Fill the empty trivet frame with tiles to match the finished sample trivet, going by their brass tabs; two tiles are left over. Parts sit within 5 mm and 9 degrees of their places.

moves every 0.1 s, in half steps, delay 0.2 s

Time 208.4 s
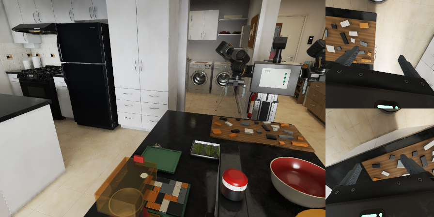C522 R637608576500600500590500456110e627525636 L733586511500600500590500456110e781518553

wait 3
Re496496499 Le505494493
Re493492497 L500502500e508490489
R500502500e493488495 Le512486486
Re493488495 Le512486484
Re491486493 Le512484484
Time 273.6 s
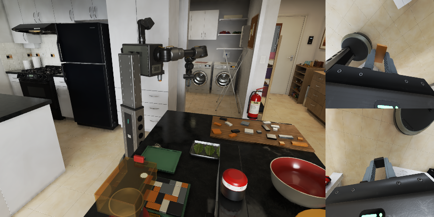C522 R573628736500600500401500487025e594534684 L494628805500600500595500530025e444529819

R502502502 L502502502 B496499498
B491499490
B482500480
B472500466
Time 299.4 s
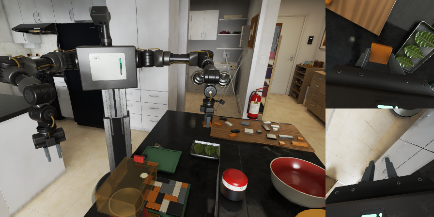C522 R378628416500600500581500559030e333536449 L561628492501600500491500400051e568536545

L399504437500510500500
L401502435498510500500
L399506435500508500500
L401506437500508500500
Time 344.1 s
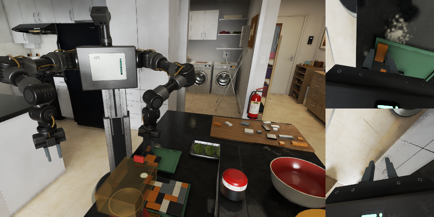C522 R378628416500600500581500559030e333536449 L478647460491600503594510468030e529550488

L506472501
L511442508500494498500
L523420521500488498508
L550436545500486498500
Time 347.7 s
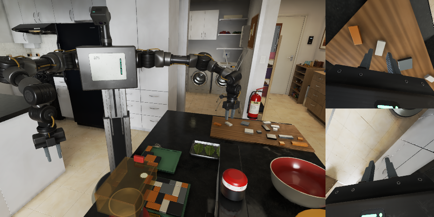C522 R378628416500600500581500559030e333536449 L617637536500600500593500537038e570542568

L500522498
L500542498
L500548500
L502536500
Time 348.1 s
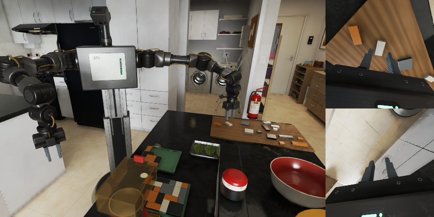C522 R378628416500600500581500559030e333536449 L617640536500600500593500537038e570543566

L500524500
L498514500
L500508500
hold
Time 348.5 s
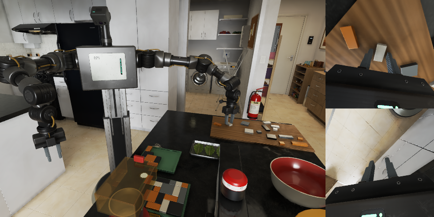C522 R378628416500600500581500559030e333536449 L617647536500600500593500537038e570545563

L500502500
hold
L500500500500498500483
hold
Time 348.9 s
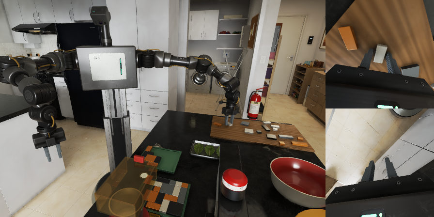C522 R378628416500600500581500559030e333536449 L617648536500600500593500537038e570546563

hold
hold
L498476500
L498434500
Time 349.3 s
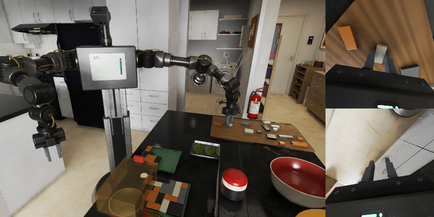C522 R378628416500600500581500559030e333536449 L617648536500600500593500538025e570546563

L500406502
L498404500
L496428501
L498466498
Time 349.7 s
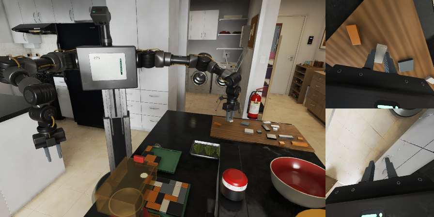C522 R378628416500600500581500559030e333536449 L617635536500600499593500538025e570541569

L500492500
hold
hold
R498498539e480490503 L476498492500504500500
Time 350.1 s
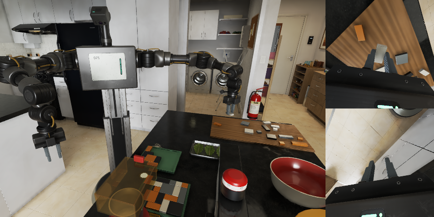C522 R378628416500600500581500559030e333536449 L617628536500600500593500538025e570540570

R498500575e464484506 L449498484502508500500
R498500591e467484507 L419498472500510498500
R496498578 L400498467500512500500
R497498547 L391500461500514502500
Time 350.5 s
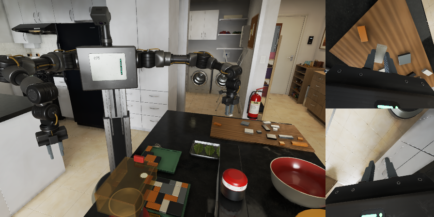C522 R378628423500600500581500559030e329535449 L612629534500600500594500535025e570540573

L392502454500514502500
L393502450498514502500
R500502498 L397502447498514502500
L396500445500514502500
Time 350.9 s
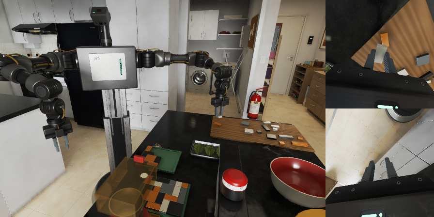C522 R378628434500600500581500559030e326534450 L592629527501600500596499527025e569539579

L396500444500514502500
L399500439500514502500e506500434
L403502434500514502500e504498424
L406502430500514502500e500500413
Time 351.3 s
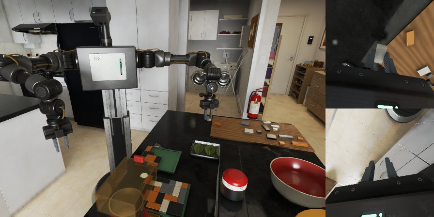C522 R378628434500600500581500559030e326534450 L571629516501600500598499518025e570540573

L408502427500514500500e495502406
L411500425500514500500e489504403
L413500423500514500500e483500393
L415504422500514502500e475498393
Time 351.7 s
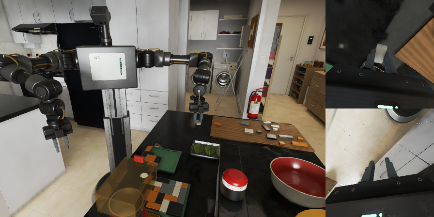C522 R378629434500600500581500559030e326534450 L552629503501600500600499508025e570540556

Re500496500 L418502418500514500500e466490388
L422504415500514500500e460492387
R500502502e502504500 L427506410500514500500e453496392
Re500502500 L429506408500514500500
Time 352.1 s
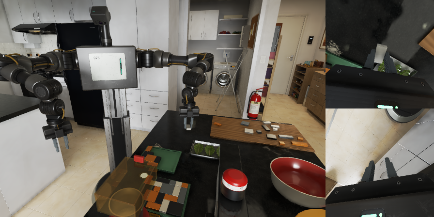C522 R378628434500600500581500559030e326533450 L535630487500600501600500498025e565539533

L430504406498514500500
L435510407498514500500
L441510406498514500500
L442510402500514500500
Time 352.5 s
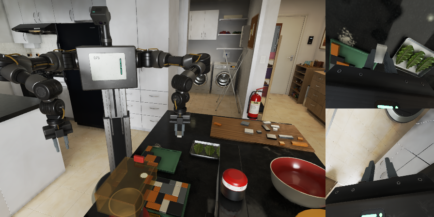C522 R378628434500600500581500559030e326533450 L520631468501600501599499488025e554539511

L446508399500514500500
L447508397500514500500
L452510398498514500500
L460514411498512500500e411508439
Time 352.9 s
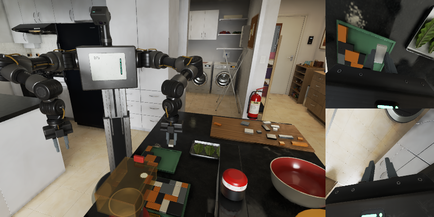C522 R378628434500600500581500559030e326534450 L508633448500600501598500478025e539541494

L470520428498510498500e420510452
L485524454498508498500e445514472
L495528479e469518485
L501518494498502500500
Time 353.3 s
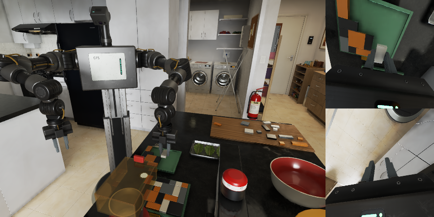C522 R378628434500600500581500559030e326534450 L499637429500600501595500469025e518544480

L502508502
hold
hold
hold
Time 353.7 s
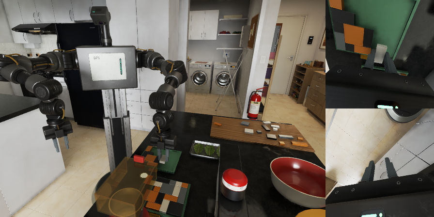C522 R378628434500600500581500559030e326534450 L498640427500600500595500468025e517546480

L500514500
L500528500
L500534500
L500528500
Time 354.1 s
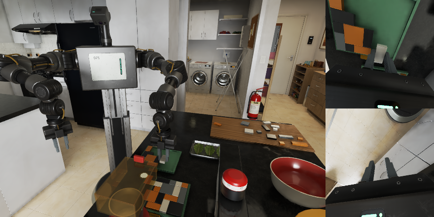C522 R378628434500600500581500559030e326534450 L498642427500600500595500468025e516547480

L500522500
L500516500
L500510498
L499504494
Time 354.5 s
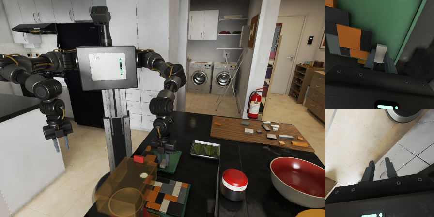C522 R378628434500600500581500559030e326534450 L498647427500600500595500468025e514551479

L497502494
hold
L498502498
L500502498500500500510
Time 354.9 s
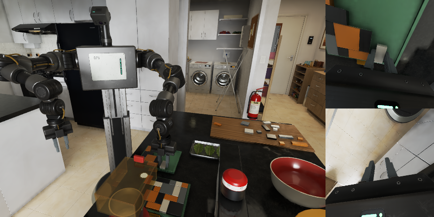C522 R378628434500600500581500559030e326534450 L498648427500600500595500468025e513552479

L500502500500500500505
hold
hold
L500498500500500502500
L500492500504500510500
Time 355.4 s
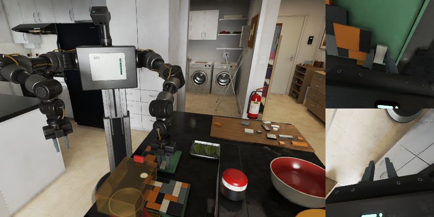C522 R378628434500600500581500559030e326534450 L498649427500600500595500468030e513552479

L500488500507500519500
L500488500508500525500
L498490500508500527500
L496494501505500519500
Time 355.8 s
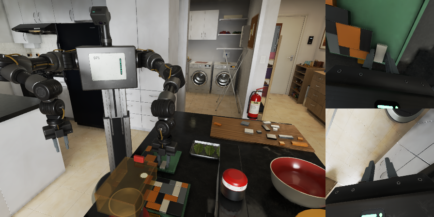C522 R378628434500600500581500559030e326534450 L498647427492600503594509468030e513552479

L492496501
L486498504
L481498507
L481500507
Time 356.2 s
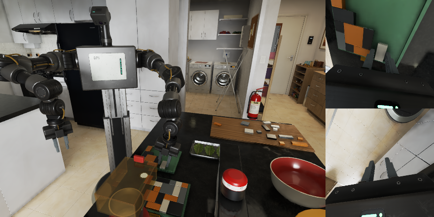C522 R378628434500600500581500559030e326534450 L498646427481598506593520469030e513553479

L485500504
L492500503
hold
L502500500
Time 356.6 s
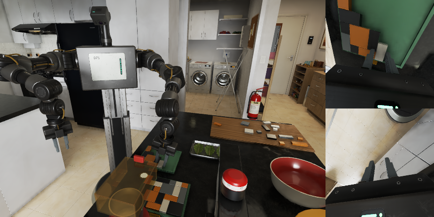C522 R378628434500600500581500559030e326534450 L494646428481598506593520469030e514552480

L506498499
L506488499
L503474504500500498500
L491452522498500490500
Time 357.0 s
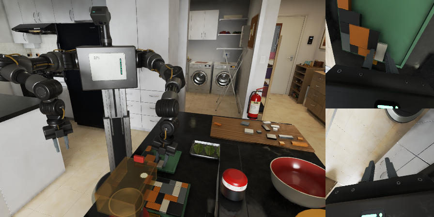C522 R378628434500600500581500559030e326534450 L495646428481598506593520468030e514552480

L479434544495500479500e554448524
L464436564490500473500e549436519
L454450580490500475500e532442513
L452468582496500485500e515450508
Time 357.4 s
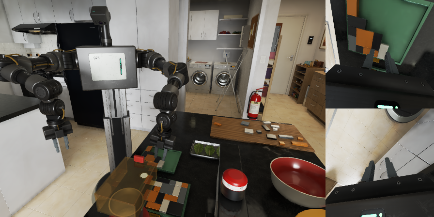C522 R378628434500600500581500559030e326534450 L492636433490599503594510468030e523543483

L457478572e507462505
L468486552
L479492536
L491496518
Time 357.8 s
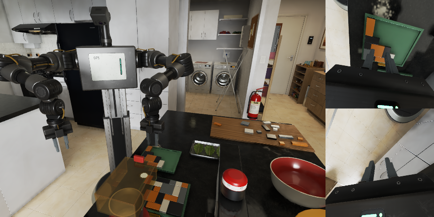C522 R378628434500600500581500559030e326533450 L483629448500600499595500468030e526535484

L497498507
L498500500
hold
hold
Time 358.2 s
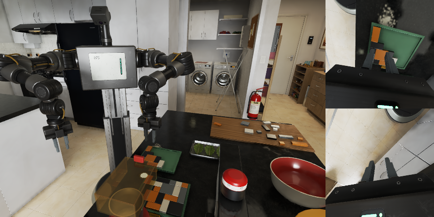C522 R378628434500600500581500559030e326533450 L482629451500600500595500468030e526535485

B499500499
B496500495
B492500491
B487500487
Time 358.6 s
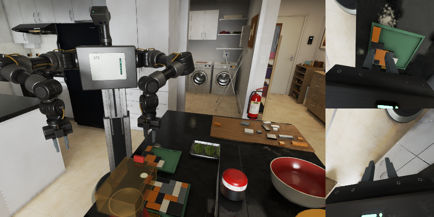C522 R378628434500600500581500559030e325533452 L481629451500600500595500468030e525535484

B483500483
B478500478
R498498502 B474500474
B470501470
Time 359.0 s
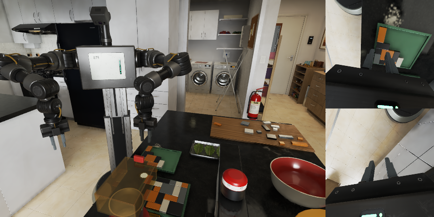C522 R369629442500600500584500554030e317533464 L473629453500600500593500462030e518535484

L498498502 B466501465
B461501461
R499498504 B458501457
B454501450
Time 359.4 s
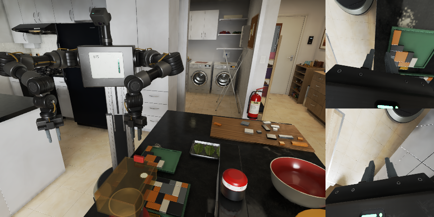C522 R354629460500600500589500545030e304533489 L459629460500600500588500453030e506535486

B450502444
B447502440
R498500502 L498500502 B444503435
L498498502 B441503432
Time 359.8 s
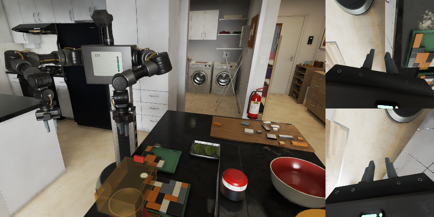C522 R336628490500600500595500531030e290533528 L440629474500600500580500440030e490535492

L500498502500502500500 B438504428
L502498502 B436504426
B434504423
R502498502 B432505421
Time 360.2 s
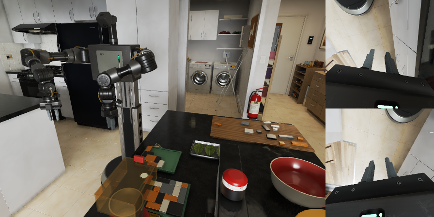C522 R320629526500600500599500514030e283534565 L420629492500600501568500426030e475535500

R502498502 B429505418
B427506415
B426506415
L500498502 B425506413
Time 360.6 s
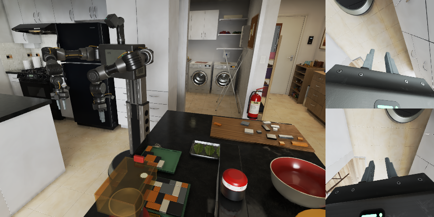C522 R310629583500600500599500487030e285534639 L397629524500600501546500411030e450535520

B424506414
B424507412
B423507411
B422507412
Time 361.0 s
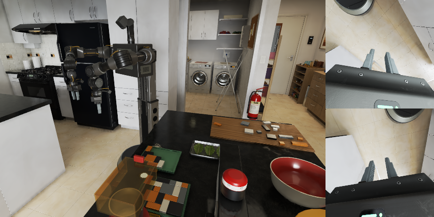C522 R315629640500600500593500462030e306533701 L384629561501600500521500402030e433535544

B423507413
B424507413
B424507414
L504500497 B425506417
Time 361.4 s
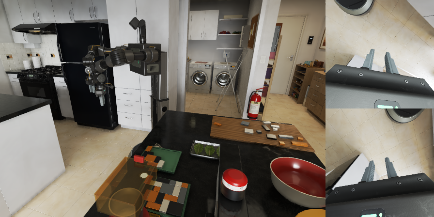C522 R335629696500600500579500439030e342533757 L380629601501600500495500400030e424535571

B426506418
B428506419
B430506421
B431505425
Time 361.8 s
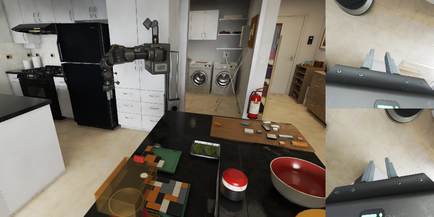C522 R363629736500600500564500423030e377534789 L386629634501600500473500404030e422535592

B433505427
B437505430
B439505432
B443504438
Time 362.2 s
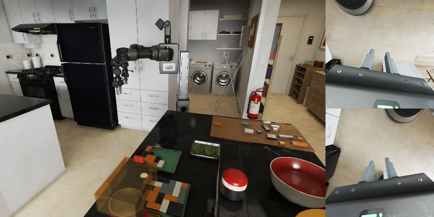C522 R402628772500600500544500410030e427534820 L400628667500600500451500413030e425535617

B445503442
R497500496 L497502496 B448503445
B451503448
B455502452
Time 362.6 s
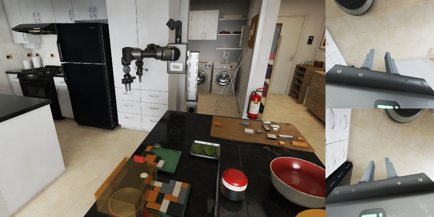C522 R445628796500600500523500403030e486534838 L420629694500600500433500426030e434535642

B460502458
L498500498 B463501462
B467501466
B471501471
